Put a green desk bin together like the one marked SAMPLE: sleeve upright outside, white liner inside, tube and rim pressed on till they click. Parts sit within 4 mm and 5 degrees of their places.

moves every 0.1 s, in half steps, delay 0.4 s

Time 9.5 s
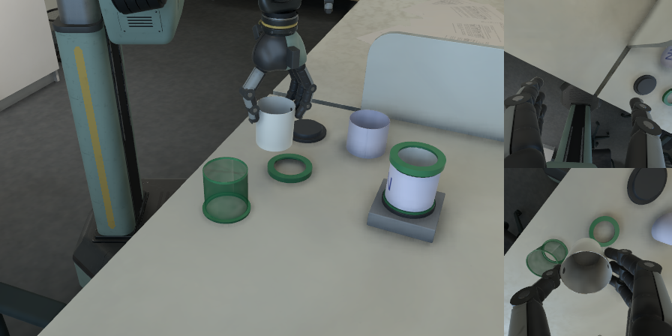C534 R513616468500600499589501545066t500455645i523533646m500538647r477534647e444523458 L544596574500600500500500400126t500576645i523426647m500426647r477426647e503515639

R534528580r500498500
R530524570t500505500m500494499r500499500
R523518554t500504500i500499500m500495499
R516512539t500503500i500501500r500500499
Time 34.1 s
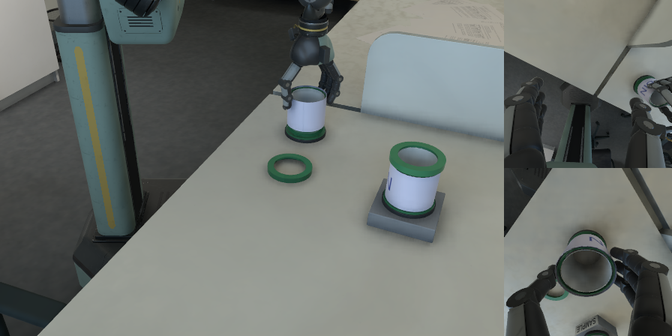C534 R531636512501600499589500545081t500447645i523541646m500546647r477542646e482531465 L544596574500600500500500400126t500576645i523426647m500426647r477426647e503515638

R498500501
hold
hold
R498498501t500501500m500498500
R498496501t500500501m500500501
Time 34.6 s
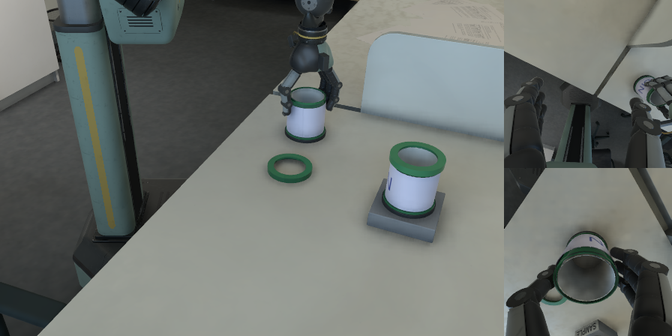C534 R531637512501600500589499545081t500447644i523541646m500546647r477542646e483532465 L544596574500600500500500400126t500576645i523426647m500426647r477426647e503515638

Rt500499500i500501500m500501500
Rt500499500m500501500r500501500
Rt500499500i500502500m500501500r500502500
R498496501t500498500i500502500m500501500r500503500
R498486501t500495500i500506500m500505500r500506500
R497470502t500494500i500512500m500508500r500512500
R498454504t500492500i500515500m500511500r500514500e488488500
R499444503t500492500i500514500m500510500r500513500e485484502
R499440503t500495500e484482505
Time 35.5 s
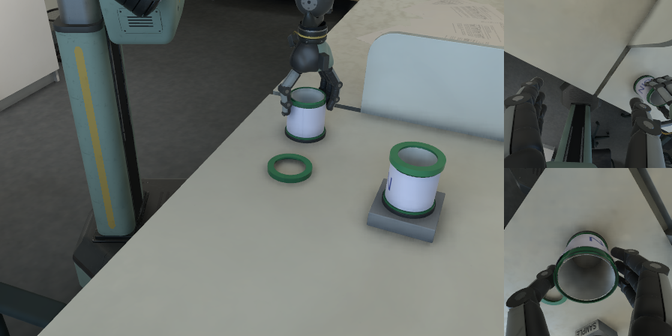C534 R531637512501600500589500545085t500445645i523543646m500548647r477544647e482531465 L544596574500600500500500400126t500576645i523426647m500426647r477426647e503515638

R497448502t500499500i500504500
R498468501t500501500
R498488501
hold
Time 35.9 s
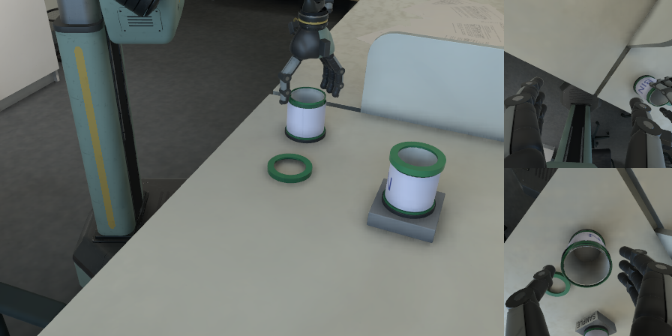C534 R531627512501600500589499545104t500437645i523559646m500559647r477559647e478528465 L544596574500600500500500400126t500576645i523426647m500426647r477426647e503515639

hold
hold
hold
R491500477t500497500i500503500m500504499r500504500
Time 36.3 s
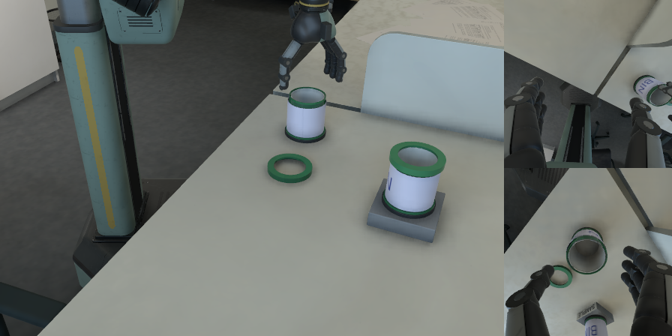C534 R531621512501600500589499545106t500437645i523561646m500561647r477561647e477526465 L544596574500600500500500400126t500576645i523426647m500426647r477426647e503515638

R485500451500502500500t500495500i500505500m500505499r500505500
R478502432500504500500e455508471
R473504420500506500500m500503500e444498477
R471510417500506500500e443504475
R472520414498506501500e447506478
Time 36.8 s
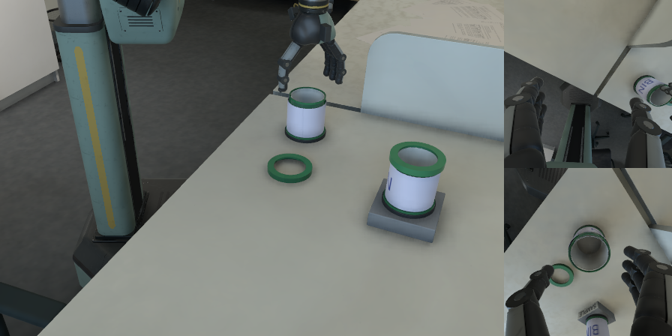C534 R529621507501600500589499545110t500435645i523563647m500563647r477564647e473528462 L544596574500600500500500400126t500576645i523426647m500426647r477426647e503515638

R476540424498506501500e465518477
R479558433498506501500
R485568451500504500500
R489564467500504500500
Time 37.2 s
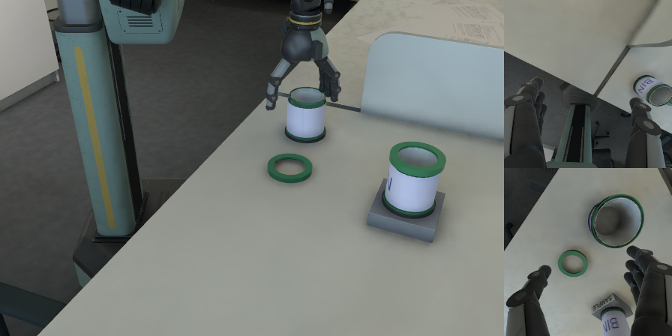C534 R523625489500600500591499541116t500432645i523566646m500566646r477566647e460530456 L544596574500600500500500400126t500576645i523426647m500426647r477426647e503515639

R488552477
R491536485497502499500
R496518493
hold
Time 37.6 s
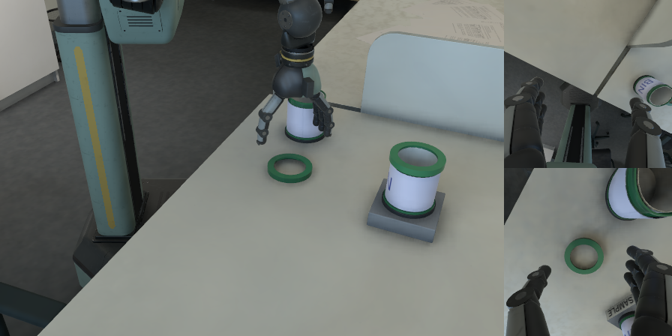C534 R520639477500600501593500538116t500432645i523566646m500566646r477566647e456539450 L544596574500600500500500400126t500576645i523426647m500426647r477426647e503515639

hold
hold
R498516501t500503500i500497500m500497500r500497500
R501534502t500508502i500497501m500497501
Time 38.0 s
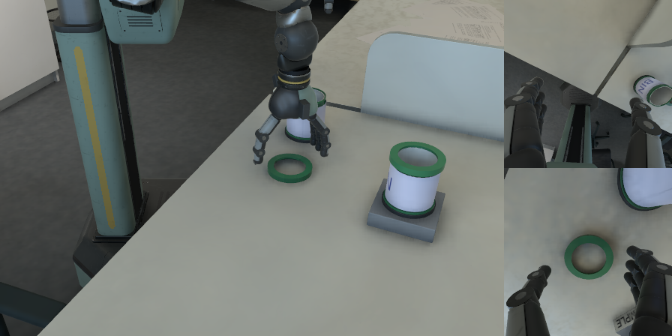C534 R519644475500600500593500537116t500432645i523566646m500566646r477566647e457541449 L544596574500600500500500400126t500576645i523426647m500426647r477426647e503515639

R501536502t500503500i500499500m500499500r500499500
R500528500t500503501i500498501m500498501r500499501
R498514501t500509501i500495501m500495501r500496501
Rt500516502i500491502m500491502r500491502
R497500502t500516501i500491501m500491501
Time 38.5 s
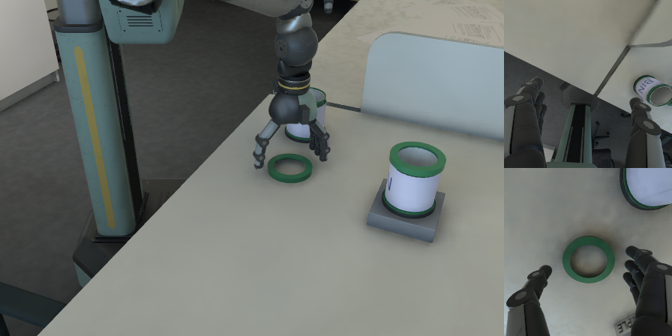C534 R519649475500600500593500537110t500436645i523563647m500564647r477563647e459544448 L544596574500600500500500400126t500576645i523426647m500426647r477426647e503515639

Rt500507500i500496500m500495500r500496500
Rt500504500i500497500m500497500r500497500
Rt500514500i500491500m500492500r500491500
Rt500527497i500484500m500485500r500483500
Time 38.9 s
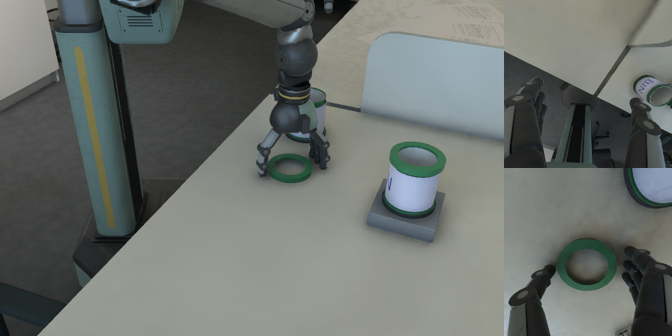C534 R520651475501600500593500537099t500443647i523559648m500560648r477559648e459544448 L544596574500600500500500400126t500576645i523426647m500426647r477426647e503515639

Rt500528496i500484500m500484500r500483500
Rt500527495i500486499m500479499r500485499
Rt500527495i500485499m500477499r500485499
Rt500528495i500485499m500476499r500484499
